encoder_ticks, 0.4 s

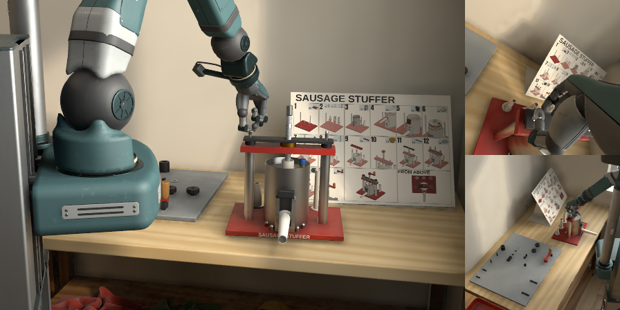R joints -45 14 127 2 0, 394 353 1073, 0 0 -100, 71 70 0, 8, tips 17 30 107, 18 63 107, 7 43 68. Torso joints 730. Base. Camera 63 -1047 1391, 19 95 -25, 98 -20 1
1539,2212,3487,2074,2048,8,17,30,107,18,63,107,7,43,68,730,0,0,2048

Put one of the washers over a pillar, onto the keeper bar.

1538,2232,3492,2049,2048,7,17,31,106,18,60,106,7,43,68,730,0,0,2048
